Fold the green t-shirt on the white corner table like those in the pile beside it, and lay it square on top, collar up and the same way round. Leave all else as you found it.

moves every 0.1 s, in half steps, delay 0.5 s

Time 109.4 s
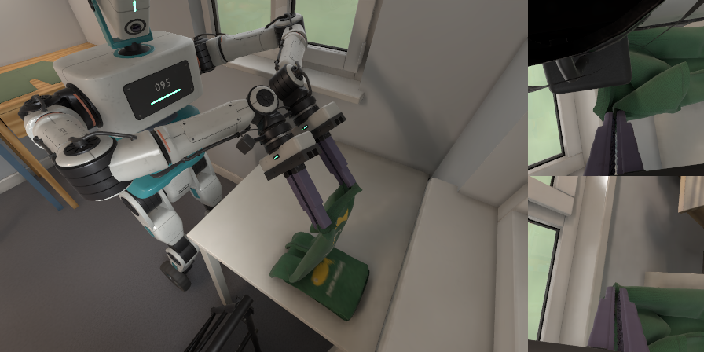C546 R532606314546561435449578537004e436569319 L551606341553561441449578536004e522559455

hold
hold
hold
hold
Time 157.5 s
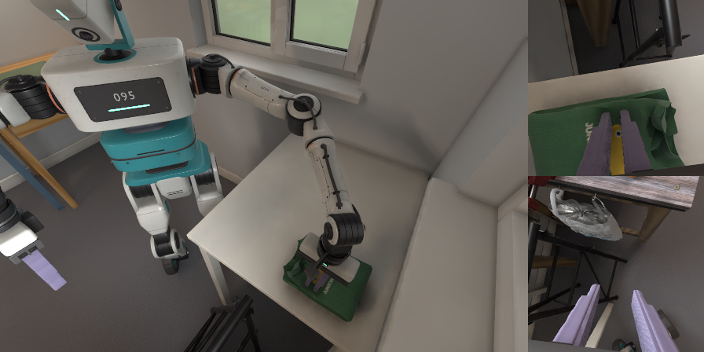C546 R383639303505598483414513549045e307578333 L534675313489599497419493558013e526586385

hold
hold
hold
hold
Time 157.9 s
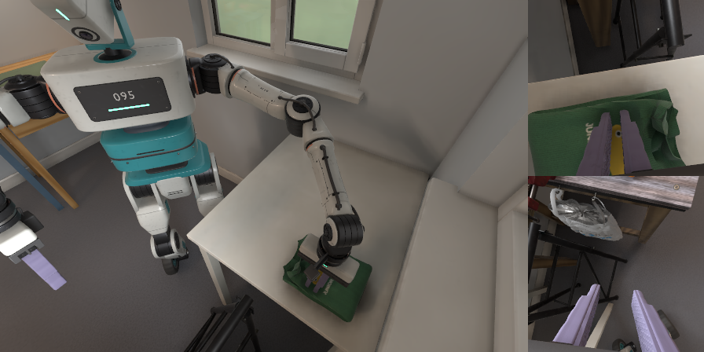C546 R383639303505598483414513549045e307578333 L534675312490599496419494558013e526587385

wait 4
L498504501500500500504
L498506501503500501513
L497504504
L492504507501500502518
L494504506
L494504506500500500510
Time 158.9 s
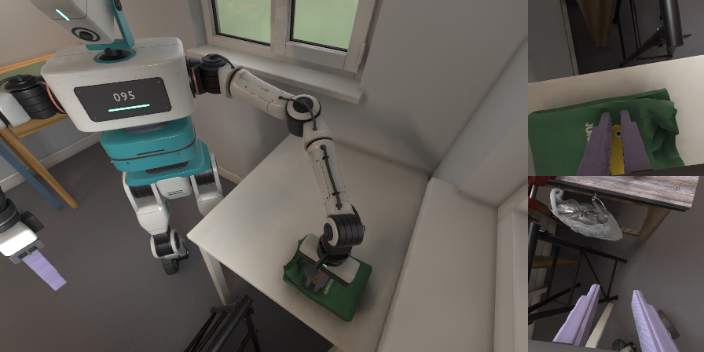C546 R383639303505598483414513549045e307578333 L534675312489599496419493558013e526587385

L492506507499500498500
L494506506498500496509
L492506507498500496500
L493506508498500496510
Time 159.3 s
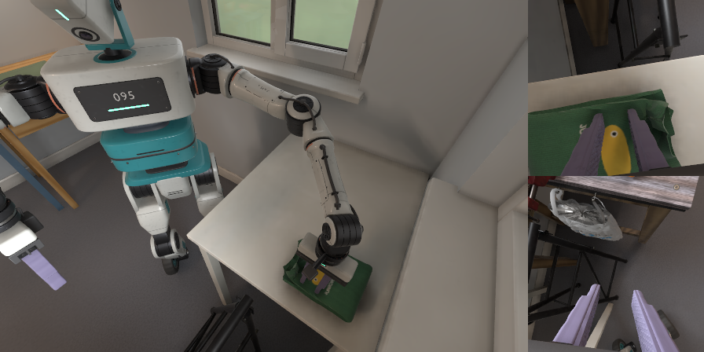C546 R383639303505598483414513549045e307578333 L532675313489599497419492558034e527586386

L491506509498500496500
L492504507498500496509
L490506508498500496500
L492506507498500496509
